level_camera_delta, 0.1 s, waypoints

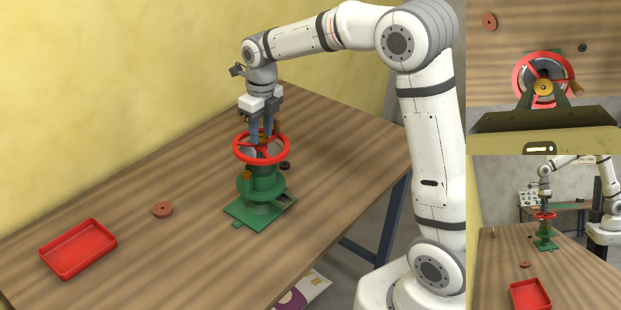R 48 647 936, 1 100 -1, 69 0 72, 39. Base. Camera 1709, -2 60 80, 100 3 0

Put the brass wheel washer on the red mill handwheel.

R501514500500500500461 B501500500
